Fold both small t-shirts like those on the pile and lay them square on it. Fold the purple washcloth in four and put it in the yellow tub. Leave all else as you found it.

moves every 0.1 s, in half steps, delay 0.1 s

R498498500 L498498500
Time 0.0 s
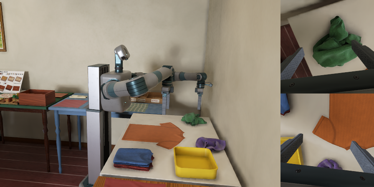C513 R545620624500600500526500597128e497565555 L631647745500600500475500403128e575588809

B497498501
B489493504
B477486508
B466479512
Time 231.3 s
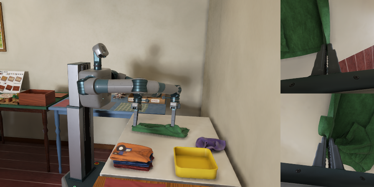C513 R563659661493597475525526593006e501578627 L493669681491594466476465410005e538619777

R511514546488500502500 L505504521483500503500
R508518540488500502500 L505506519485500504500
R508522536489500502500 L504508515485500504500
R506524527489500502500 L502510511485500504500
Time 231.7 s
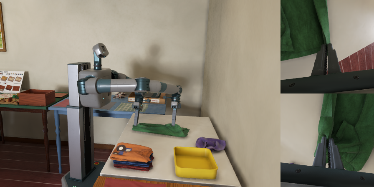C513 R566662670491595469525532591006e505579640 L494669685488590457477456413005e537624789

R504526523491500503500 L500512510485500504500
R501528516490498500500 L501512508487500504500e485520546
R502528512492498501500 L499512506488500502500e487514543
R499526506492500501500 L500512502489500502500e486516534
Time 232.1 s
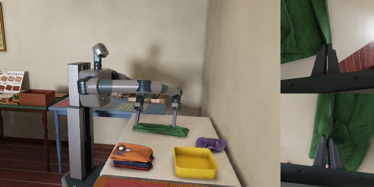C513 R567667674490592463524538589006e507584649 L495671686486585450478448418005e534628798

R499524504494500501500 L498512500489500502500
R498516502
hold
hold
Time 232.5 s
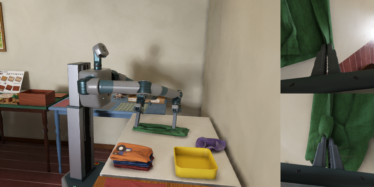C513 R567671675489591459524542588006e508587654 L495674687485582445479443421005e532631803

R496498497500500500500
hold
hold
hold
R496498497 L496498497
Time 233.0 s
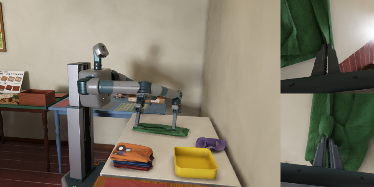C513 R567671675489591459524542588006e508587654 L495674687485582444479443421005e531631803

R497498495
L494500497
L496500497
hold
hold
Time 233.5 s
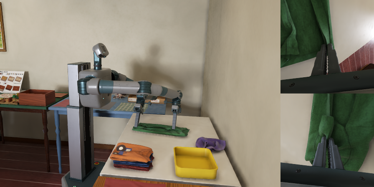C513 R567672675489591459524542588006e508587654 L494674687485582445479443421005e531631803

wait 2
R499498504 L498498500
R501500508 L500500502
R500502512506500499500 L504500503504500499500
R498502510512500498522 L503502505509500497522
R499500506523500494500 L504500503519500495500
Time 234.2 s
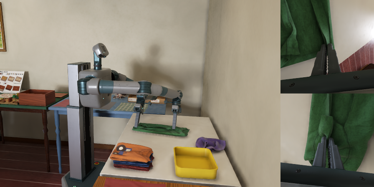C513 R568672676489591460524542588006e508588655 L495674687485582445479443421005e531631803

R498498502532500491517 L500500502530500493504
R500498502538500490500 L500498502540500490500
R499500504540500490500 L497500504544500489500
R500502512538500490500 L501500508547500487500
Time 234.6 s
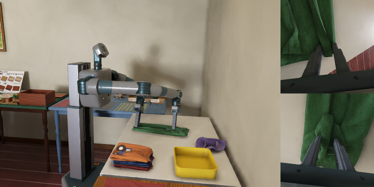C513 R568672677493597475525526593034e506587644 L495674688488590457477456413028e535626793

R500504524536500490500 L502500512545500487500
R502504537530500491500 L505500521545500487500
R505502545525500494500 L504500527545500487500
R506500552519500495500 L507500533542500489500
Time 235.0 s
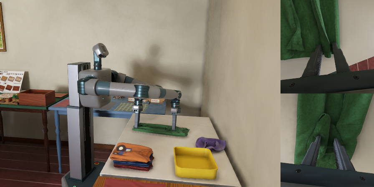C513 R568673680499600496526504597034e503589632 L496675689495598483475482405028e539617775

R506500552515500496500 L508498536536500490500
R506500554 L508496538526500492500e502470472
R506498552504500499500 L507490535515500496503
R505492547 L505482531
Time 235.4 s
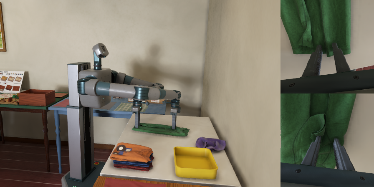C513 R570673689502600506526494596034e503591633 L498675695502600505474505404028e539611764

R500484538 L506470523498500502500
R496462524 L503454519494500501500
R492440511498502502500 L501442516491502503500
R489430490498512502500 L501444516492510501500
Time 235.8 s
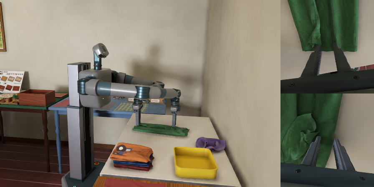C513 R570671696502600506526494596034e505590638 L499670700502600506474506404031e540607768

R484434471500522502500 L503456517494522501500
R476440450502532502500 L505468519496530499500
R467444440502536502500 L507472519498536500500
R458446433502538502500 L508470524498538500500
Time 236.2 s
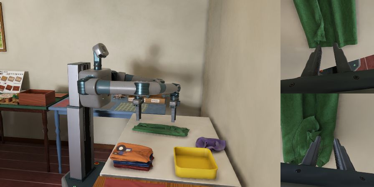C513 R568660693501600506536494593034e503583633 L500662703501600502465502407031e542602774

R450452429502540502500e464462421 L510470528496542499500
R441458428503542505500 L513472532496542499500
R433464427503544505500 L515474535496544499503
R425472425503544505500 L517476535496544499500
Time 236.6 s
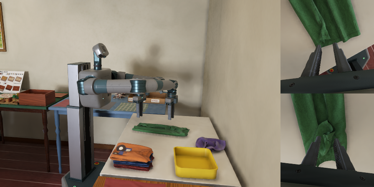C513 R561652681502600506557494582034e497576619 L502657707502600499443500418031e542599781

R419478426503546505500 L517478535496546499500
R412486431503546505500 L516482539496546499500
R406494439503546505500 L518484539496546499500
R403500446501544504500 L518486541496546499500
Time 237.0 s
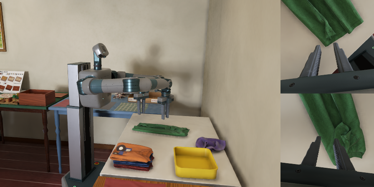C513 R547648668502600508577493563034e486573603 L505654713501600496423498436034e542596791

R402502454501544504500 L518488539496546499500
R400506464501544504500e439492440 L516490541496544499500
R401508474503542505500e442496446 L516492539496542499500
R403510487503540505500e448496455 L514494539496540499500
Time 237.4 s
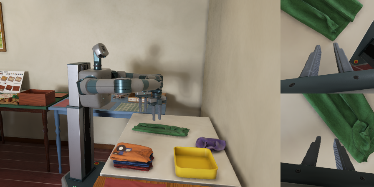C513 R531648660503600509591494540034e474571589 L508652720500600493409497460034e540596802

R407510497503538505500 L514496537496538499503
R416510509503536505500 L511496534496536499500
R424508516501532504500 L509496532496532499500
R449504514501522504500 L505498521498522500500
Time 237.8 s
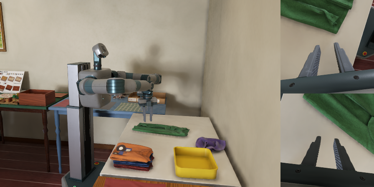C513 R515650658503599510598495518034e465571582 L511651727498600491402496482037e538596813

R472502510
hold
L500498500
hold
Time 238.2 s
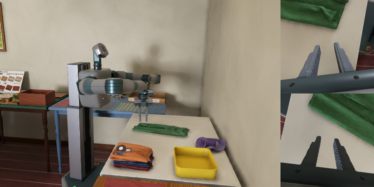C513 R509651660503599510600496508034e464571581 L512651729497599490400496492037e536597817

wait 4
R500498500
R500498502 L498498502
hold
hold
